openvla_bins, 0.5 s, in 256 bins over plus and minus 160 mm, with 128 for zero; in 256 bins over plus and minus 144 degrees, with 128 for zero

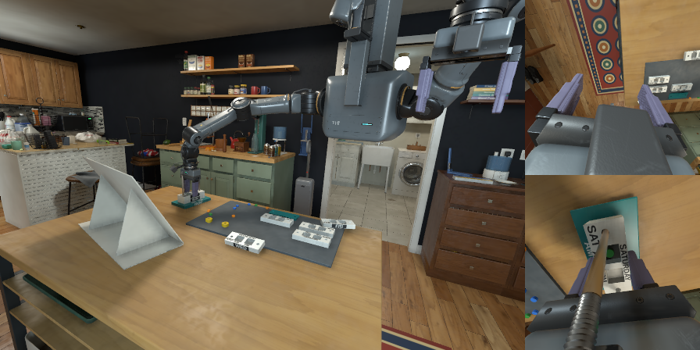R -359 88 1199, -5 97 23, -84 -16 52, 50. L 337 -120 415, -5 97 23, -73 -19 66, 94. Base. Camera 432, 5 -97 -23

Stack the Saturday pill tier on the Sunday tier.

128 129 128 128 128 128 167 128 128 128 128 128 128 255 128 128 128
